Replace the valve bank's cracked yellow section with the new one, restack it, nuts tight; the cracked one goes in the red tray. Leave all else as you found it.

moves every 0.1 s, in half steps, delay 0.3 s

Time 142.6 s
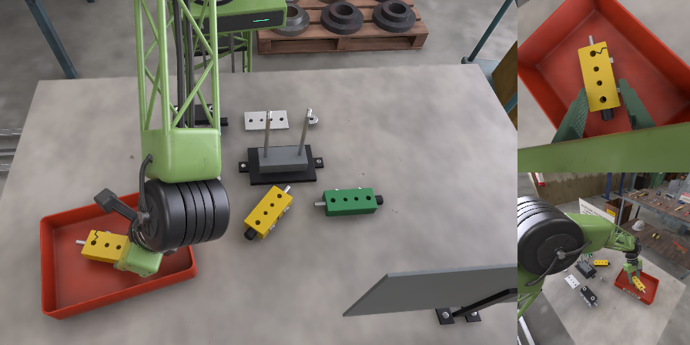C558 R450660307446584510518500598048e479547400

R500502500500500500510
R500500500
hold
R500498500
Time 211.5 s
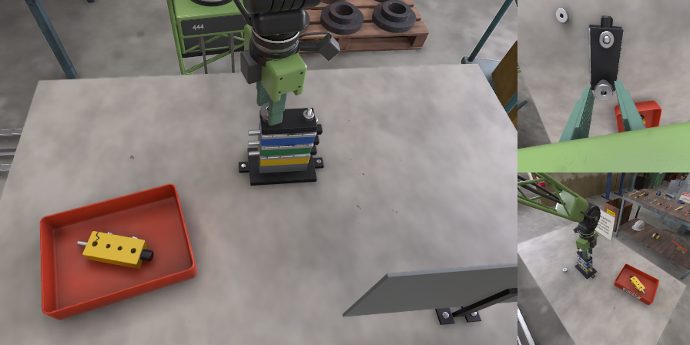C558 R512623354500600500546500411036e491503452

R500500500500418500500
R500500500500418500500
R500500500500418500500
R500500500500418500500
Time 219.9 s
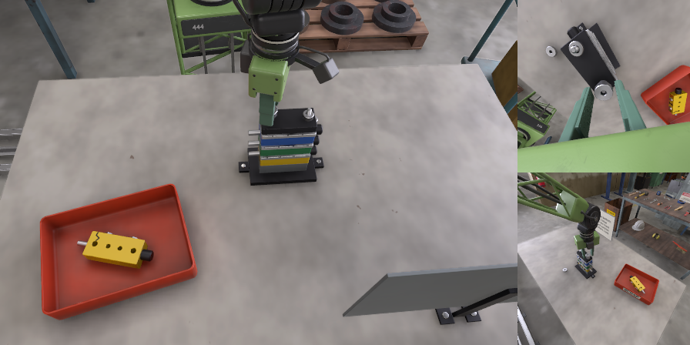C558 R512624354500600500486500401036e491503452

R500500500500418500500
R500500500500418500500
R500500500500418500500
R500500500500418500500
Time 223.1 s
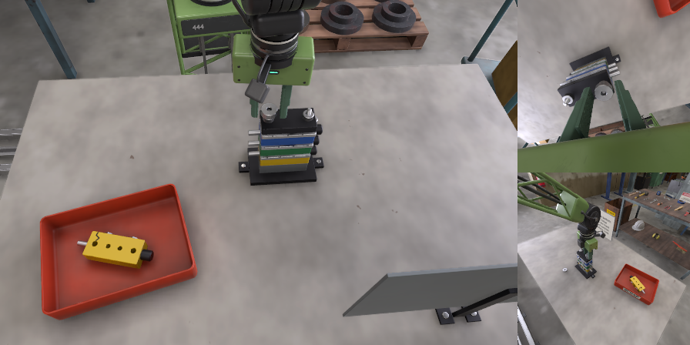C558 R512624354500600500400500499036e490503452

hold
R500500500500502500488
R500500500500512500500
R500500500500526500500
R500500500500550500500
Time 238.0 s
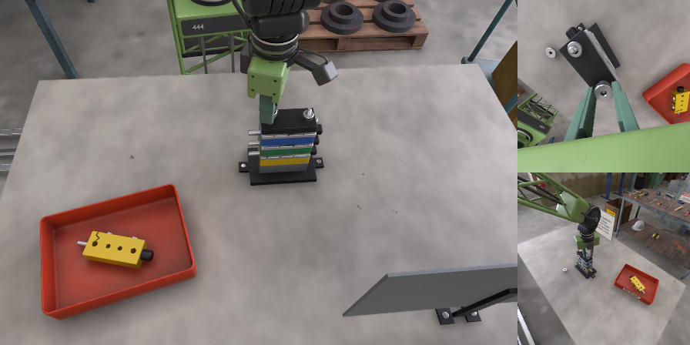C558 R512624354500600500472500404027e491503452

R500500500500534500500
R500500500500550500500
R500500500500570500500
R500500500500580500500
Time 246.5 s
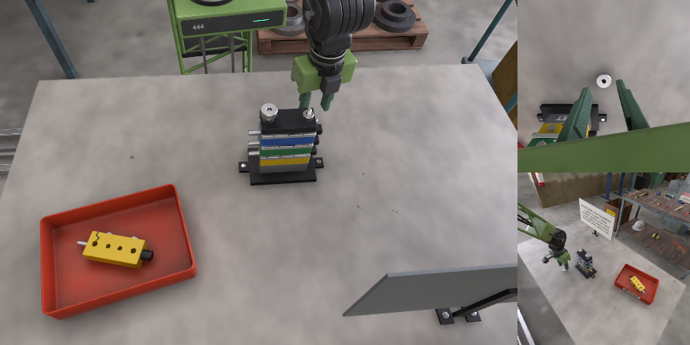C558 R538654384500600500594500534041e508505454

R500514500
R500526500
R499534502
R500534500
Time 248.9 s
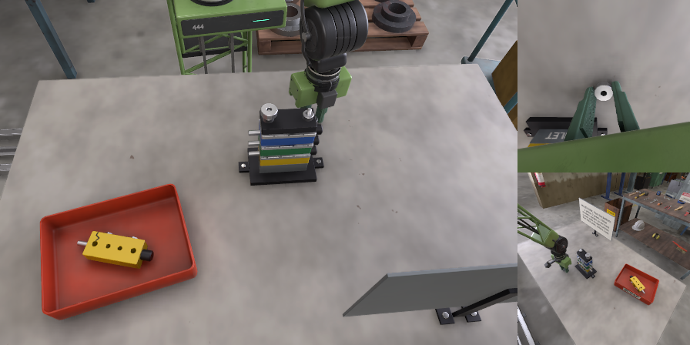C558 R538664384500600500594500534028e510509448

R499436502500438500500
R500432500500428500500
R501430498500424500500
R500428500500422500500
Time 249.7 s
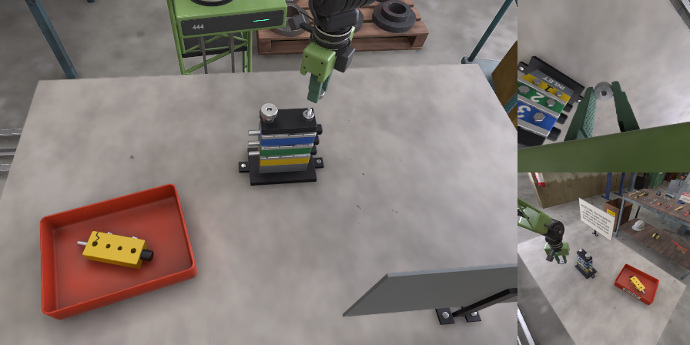C558 R538641384500600500548500588028e504500462

R492448478502424501500
R491454472500426500500
R487462462500428500500
R487466458500428500500
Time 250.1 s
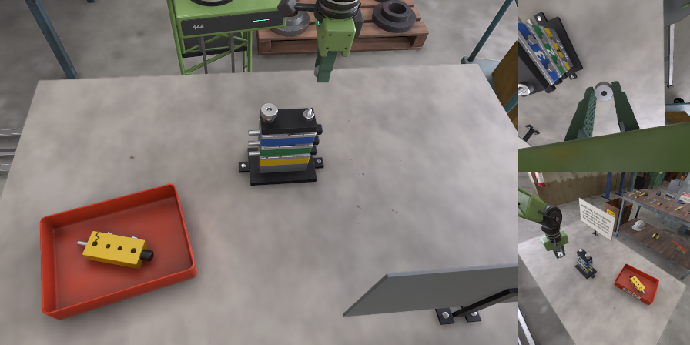C558 R538627383500600500492500600028e501496469

R485474449500428500500
R481478443500428500500
R480478441500428500500
R482482441498428499500
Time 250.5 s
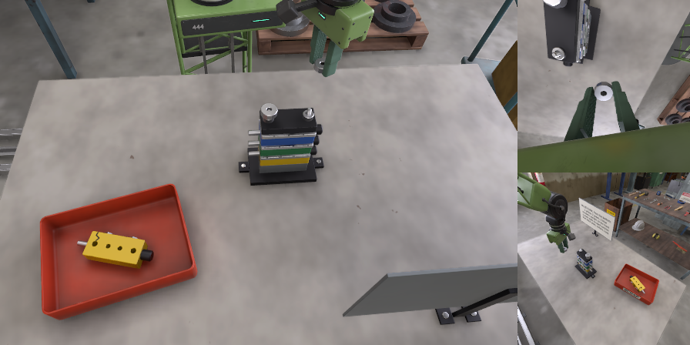C558 R535618375500600500441500581028e499496468

R484490446498428499500
R485498455500430500500
R491514472500436500500
R493528483500446500500
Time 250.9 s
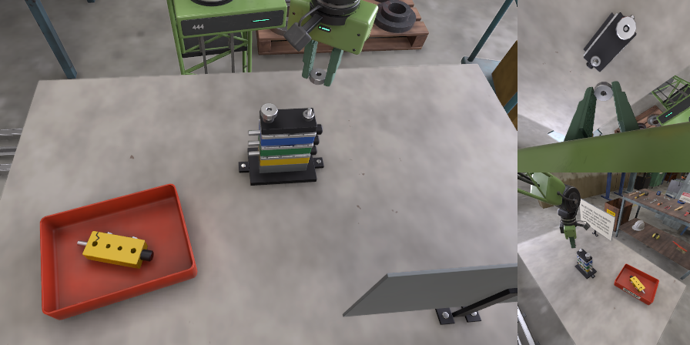C558 R532613363500600500408500539028e498499461

R497528495498466499500
R501524498
R500514500
R500504500500500500500
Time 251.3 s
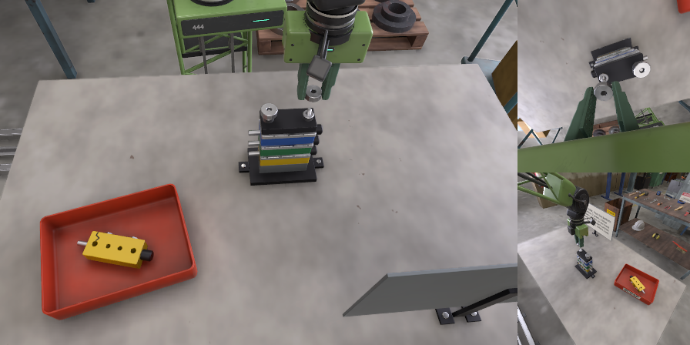C558 R529616356500600501400500493028e498502455

hold
hold
R500504500
R500510500
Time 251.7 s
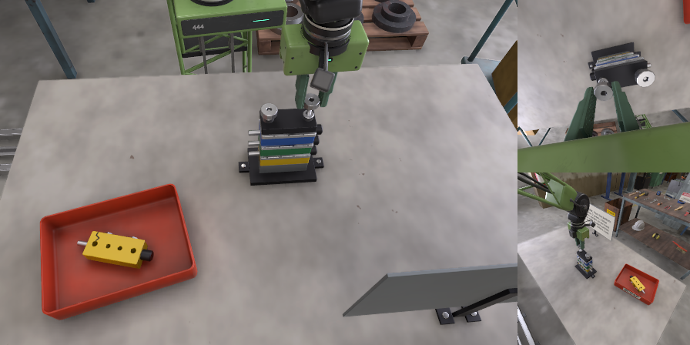C558 R529619356500600500401500487028e498503454

R500514500
R500514500
R500514500
R499512502
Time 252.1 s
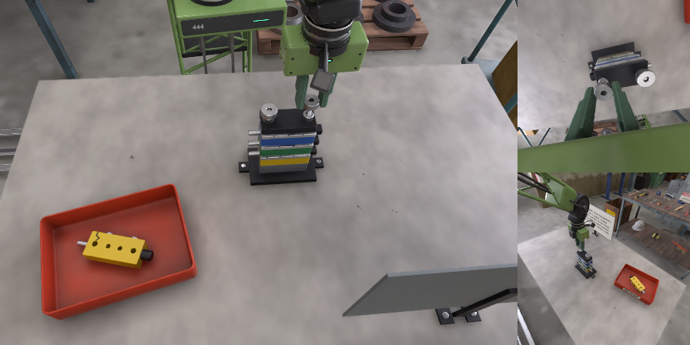C558 R529620356500600500401500487028e498503453

hold
hold
R500502500
R500504500
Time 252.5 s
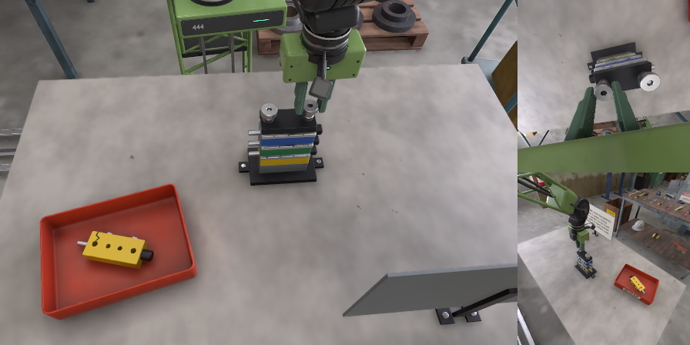C558 R529623356500600500401500487028e499504452

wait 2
R500504500499510502500
R500504500499526502500
R500504500500550500500
R500504500500572500500
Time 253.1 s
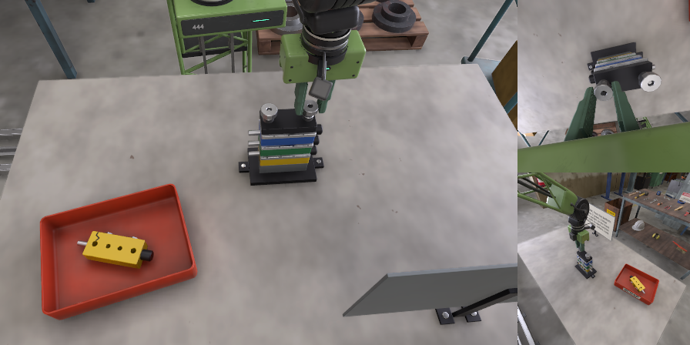C558 R529623356500600500401500488028e499504452

R500504500500582500500
R500504500500582500500
R500504500500582500500
R500504500500584500500
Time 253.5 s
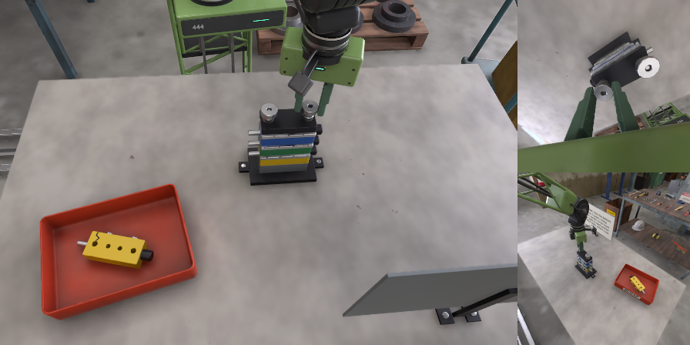C558 R529623356500600500404500529028e499504452

R500504500500584500500
R500504500500584500500
R500504500500584500500
R500504500500584500500
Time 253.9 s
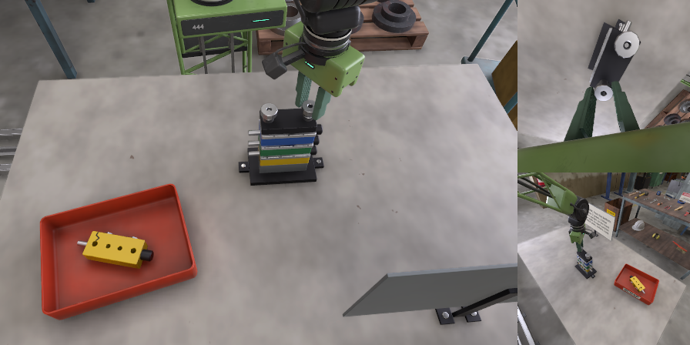C558 R529623356500600500438500579028e499504452

R500504500500582500500
R500504500500582500500
R500504500500584500500
R500504500500584500500
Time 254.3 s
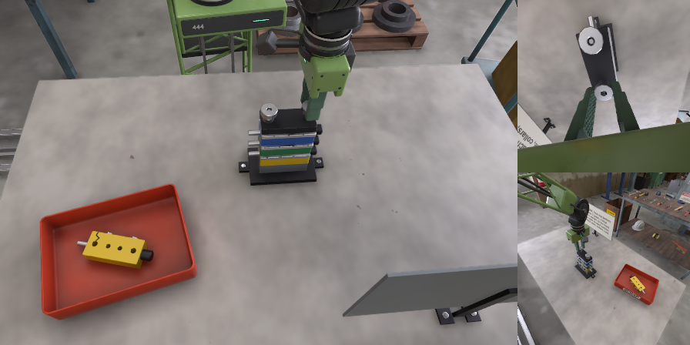C558 R529623356500600500495500600028e499504452

R500504500500584500500
R500504500500584500500
R500504500500584500500
R500504500500584500500
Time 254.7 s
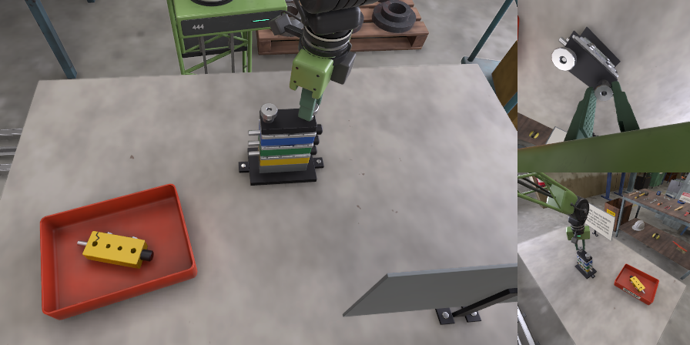C558 R529623356500600500553500585028e499504452

R500504500500582500500
R500504500500582500500
R500504500500584500500
R500504500500584500500
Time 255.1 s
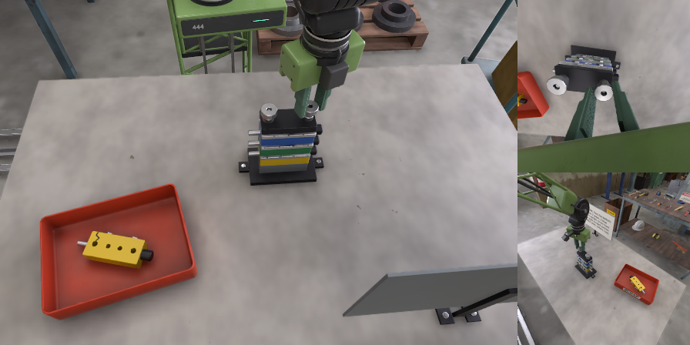C558 R529623356500600500592500538028e499504452

R500504500500584500500
R500504500500584500500
R500504500500584500500
R500504500500584500500
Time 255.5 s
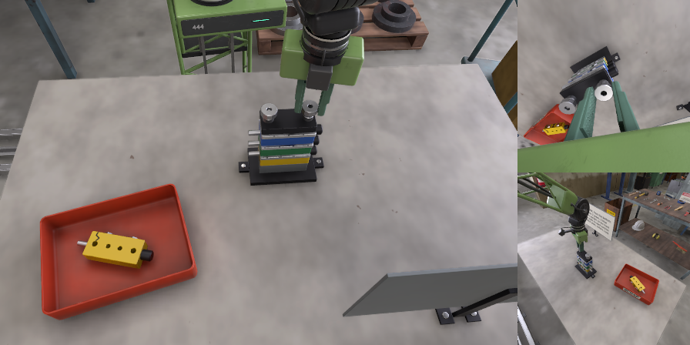C558 R529623356500600500598500478028e499504452

R500504500499582502500
R500504500499582502500
R500504500500584500500
R500504500500584500500
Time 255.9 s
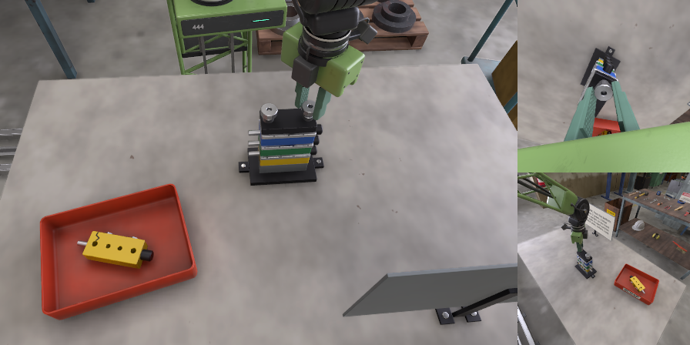C558 R529623356500600500567500426028e499504452

R500504500500584500500
R500504500500584500500
R500504500500584500500
R500504500500582500500
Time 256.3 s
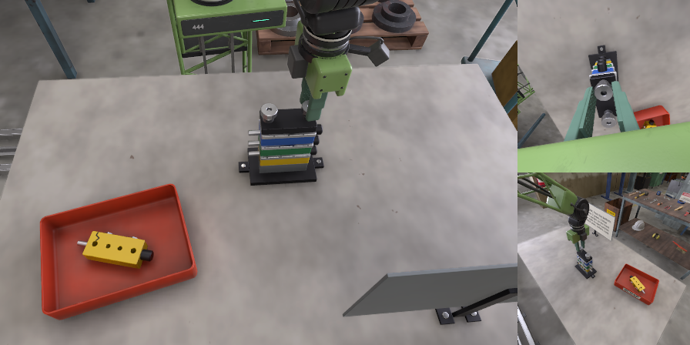C558 R529623356500600500512500401028e499504452

R500504500500582500500
R500504500500584500500
R500504500500584500500
R500504500500578500500
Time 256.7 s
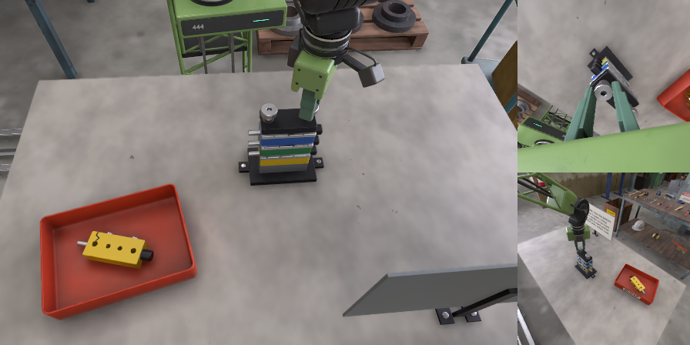C558 R529623356500600500453500412028e499504452

R500504500500550500500
hold
hold
hold
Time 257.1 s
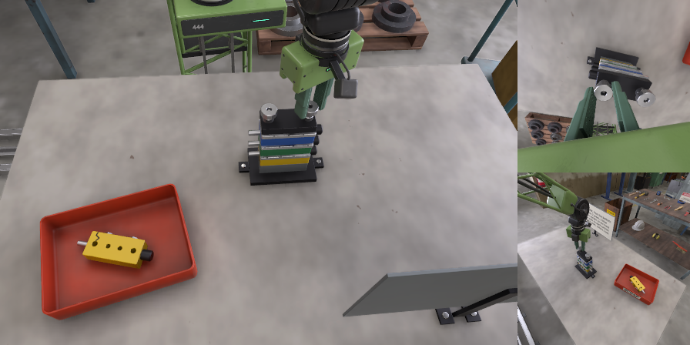C558 R529624356500600500413500451028e499504452

R500500500500490500510
R500498500500474500508
R500496500500450500500
R500498500500430500500
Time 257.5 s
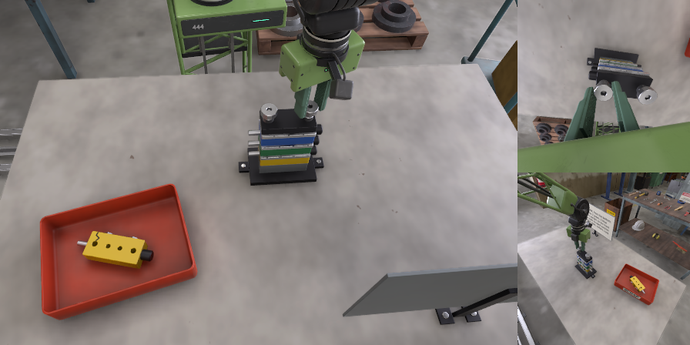C558 R529624356500600500412500453028e499504452

R500500500500420500500
R500500500500418500500
R500500500500418500500
R500500500500418500500
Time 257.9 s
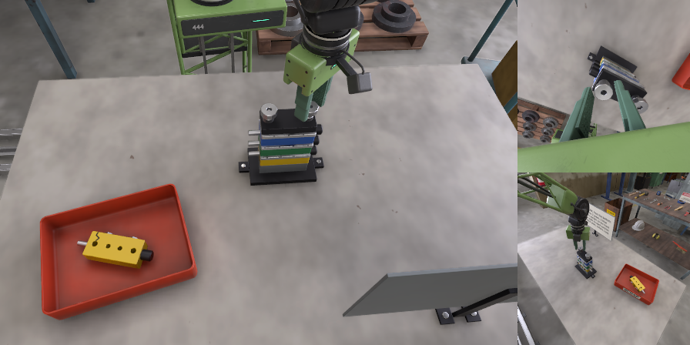C558 R529623356500600500438500422036e499504452

R500500500500418500500
R500500500500418500500
R500500500500418500500
R500500500500418500500
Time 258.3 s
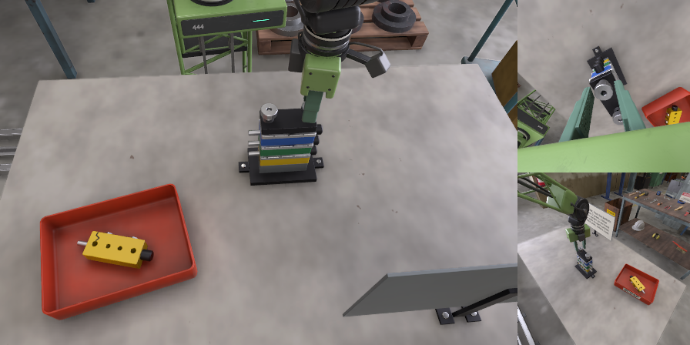C558 R529623356500600500495500400036e499504452

R500500500500418500500
R500500500500418500500
R500500500500418500500
R500500500500418500500
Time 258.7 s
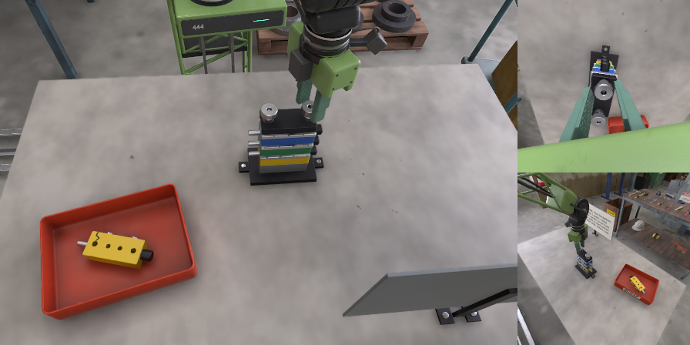C558 R529623356500600500553500415036e499504452

R500500500500418500500
R500500500502418501500
R500500500502418501500
R500502500500418500500
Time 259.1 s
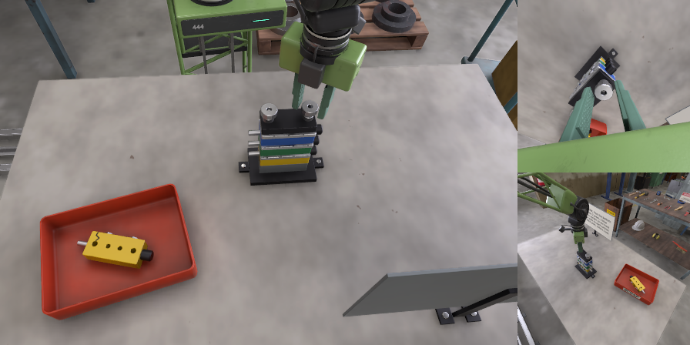C558 R529623356500600500592500462036e499504452

R500500500500418500500
R499498502500418500500
R500500500500418500500
R500500500500418500500
